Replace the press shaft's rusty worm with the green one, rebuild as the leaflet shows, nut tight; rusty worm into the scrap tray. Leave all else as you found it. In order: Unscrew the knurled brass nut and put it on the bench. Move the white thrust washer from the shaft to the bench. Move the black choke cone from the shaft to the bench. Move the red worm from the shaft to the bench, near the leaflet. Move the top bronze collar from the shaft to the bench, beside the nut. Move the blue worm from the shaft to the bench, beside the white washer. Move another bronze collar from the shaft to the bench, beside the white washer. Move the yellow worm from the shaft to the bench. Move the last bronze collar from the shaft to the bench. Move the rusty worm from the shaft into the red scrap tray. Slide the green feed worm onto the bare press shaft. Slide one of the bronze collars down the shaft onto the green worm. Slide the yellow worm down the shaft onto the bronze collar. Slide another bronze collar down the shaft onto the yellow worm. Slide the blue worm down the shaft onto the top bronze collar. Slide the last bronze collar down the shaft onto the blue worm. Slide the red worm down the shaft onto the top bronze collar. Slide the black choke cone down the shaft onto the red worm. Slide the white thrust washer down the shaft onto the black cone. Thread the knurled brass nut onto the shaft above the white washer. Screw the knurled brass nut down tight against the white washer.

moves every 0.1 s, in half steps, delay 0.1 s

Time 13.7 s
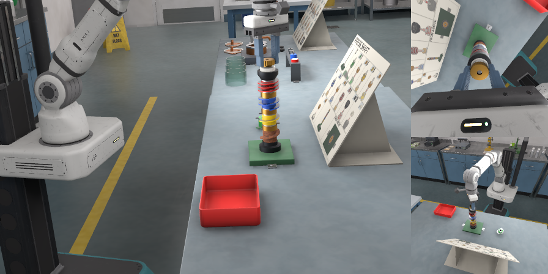C519 R536584634500600500419500441037e445526659

R498500500500452500500
hold
hold
R498500500500500500510
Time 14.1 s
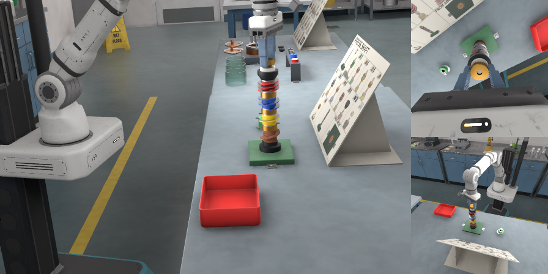C519 R536584634500600500451500413037e445526659

R498500500500500500509
hold
hold
R500498500500502500500
